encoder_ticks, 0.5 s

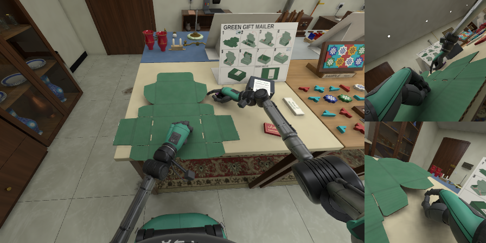R joints 42 27 -19 59 86 -48 -50, 660 -214 789, 21 42 -88, 79 46 41, 0, tips 33 78 94, 29 110 121, 6 40 64, -10 37 58, -22 38 54. L joints -8 0 -27 110 15 -14 -22, 468 -53 810, 63 -36 -69, -60 35 -72, 0, tips 13 -52 119, 22 -51 125, 2 -54 126, -12 -51 122, -27 -53 109. Torso joints 236. Base. Head -3 43. Camera 137 -3 1282, 63 -4 -77, -5 -100 1
2522,2353,1833,2719,3027,1500,1482,0,33,78,94,29,110,121,6,40,64,-10,37,58,-22,38,54,1960,2052,1745,3297,2217,1894,1800,0,13,-52,119,22,-51,125,2,-54,126,-12,-51,122,-27,-53,109,236,0,0,2048,2014,2538

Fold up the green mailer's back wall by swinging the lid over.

2488,2301,1881,2732,3093,1531,1278,0,33,79,94,29,110,121,6,40,64,-10,37,59,-22,38,54,1963,2052,1745,3284,2219,1893,1801,0,17,-59,117,21,-43,122,4,-47,124,-12,-45,120,-27,-49,109,235,0,0,2048,2016,2539
